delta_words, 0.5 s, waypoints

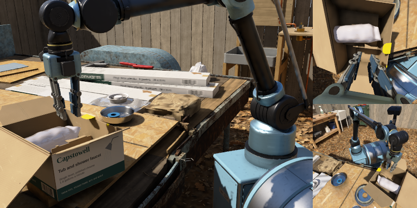R -252 310 846, 0 100 0, 81 -1 58, 27. Camera 594, -1 33 94, 100 2 0

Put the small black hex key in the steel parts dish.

R left 8 down 31 near 61 tipnear 1 ccw 11
